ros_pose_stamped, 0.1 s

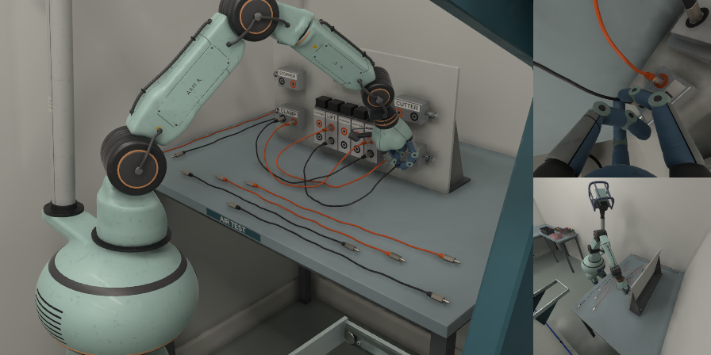R 594 -200 86, 44 1 -90, 90 2 44, 11, tips 0 27 99, 6 -2 141, -7 -1 141. Base. Camera -644 -1115 778, 59 68 -43, 74 -67 -4
pose: {position: {x: 0.5941, y: -0.2003, z: 0.0855}, orientation: {x: 0.680, y: 0.698, z: 0.158, w: 0.158}}
gripper: {position: 0.0111}
thumb: {thumb_x: 0.0000, thumb_y: 0.0272, thumb_z: 0.0993}
index: {index_x: 0.0065, index_y: -0.0016, index_z: 0.1408}
middle: {middle_x: -0.0067, middle_y: -0.0014, middle_z: 0.1410}
base: {forward: 0.0000, left: 0.0000, turn_left: 0.000}

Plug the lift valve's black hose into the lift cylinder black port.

pose: {position: {x: 0.6031, y: -0.2001, z: 0.0855}, orientation: {x: 0.680, y: 0.698, z: 0.158, w: 0.159}}
gripper: {position: 0.0105}
thumb: {thumb_x: 0.0000, thumb_y: 0.0282, thumb_z: 0.1022}
index: {index_x: -0.0059, index_y: -0.0022, index_z: 0.1346}
middle: {middle_x: 0.0056, middle_y: -0.0025, middle_z: 0.1342}
base: {forward: -0.0001, left: 0.0000, turn_left: 0.000}
